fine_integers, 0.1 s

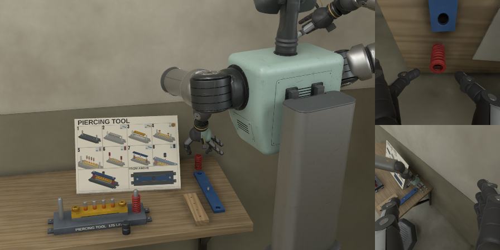R 411 -347 631, 71 34 -62, 52 -85 13, 126, tips 0 -75 145, 23 74 147, 0 74 147, -23 74 147. L 652 -59 86, 32 -12 -94, 36 93 0, 59, tips 0 39 145, 23 -98 133, 0 -37 147, -23 -103 129. Base. Camera -1102 933 1106, 81 -43 -41, -47 -88 1
41140,-34742,63080,-25975,-8201,-13141,12610,0,-7530,14509,2303,7362,14674,0,7362,14674,-2303,7362,14674,65193,-5910,8576,5158,27437,-896,5912,0,3936,14463,2303,-9782,13334,0,-3745,14668,-2303,-10256,12898,0,0,0

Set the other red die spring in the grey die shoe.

41164,-34745,63075,-25977,-8209,-13154,12610,0,-7528,14510,2303,7360,14675,0,7360,14675,-2303,7360,14675,65145,-5872,6488,5155,27427,-888,5086,0,3446,14463,2303,-10243,12868,0,-3256,14668,-2303,-10262,12891,-4,4,0
